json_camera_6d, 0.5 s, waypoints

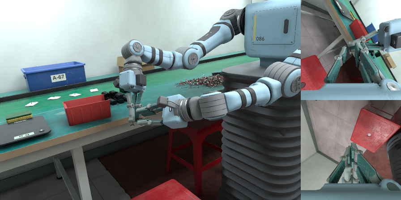R -56 55 744, 3 98 -19, 61 13 78, 1. L -20 54 714, -77 18 62, 12 -91 40, 22. Camera 1068, -8 -95 -29
{"right": {"position": [-0.056, 0.055, 0.744], "rotation": [-0.789, 0.135, 0.599, 0.613, 0.132, 0.779], "gripper": 0.001}, "left": {"position": [-0.020, 0.054, 0.714], "rotation": [-0.633, -0.379, -0.675, 0.117, -0.909, 0.401], "gripper": 0.022}}

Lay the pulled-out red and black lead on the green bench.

{"right": {"position": [-0.087, 0.038, 0.782], "rotation": [-0.860, 0.026, 0.509, 0.505, 0.171, 0.846], "gripper": 0.000}, "left": {"position": [0.017, 0.046, 0.684], "rotation": [-0.642, -0.376, -0.668, 0.115, -0.909, 0.402], "gripper": 0.021}}
